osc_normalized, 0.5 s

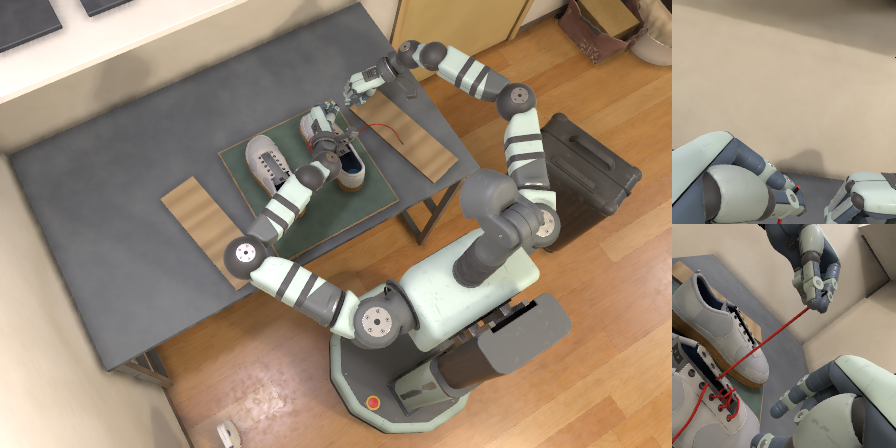R 611 -93 930, 4 30 -95, 26 92 30, 9, tips 13 24 105, 13 53 105, 5 37 63, -8 34 56. L 583 -16 1012, 33 -84 -43, -94 -31 -12, 0, tips 11 -38 105, 14 -44 106, 5 -38 56, -8 -36 49. Base. Camera -35 455 2260, 26 -23 -94, -52 -85 6

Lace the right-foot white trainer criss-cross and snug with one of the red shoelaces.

[0.000, 0.000, 0.000, 0.000, 0.000, 0.000, 0.78, 0.000, 0.000, 0.000, 0.000, 0.000, 0.000, 0.000, 0.000, 0.000, 0.000, 0.000, 0.000, 0.017, 0.078, 0.723, -0.278, 0.048, 0.173, 1.00, 0.003, -0.010, -0.001, 0.004, 0.009, 0.001, 0.000, 0.002, -0.013, 0.000, 0.000, -0.006, 0.000, 0.000, 0.000]
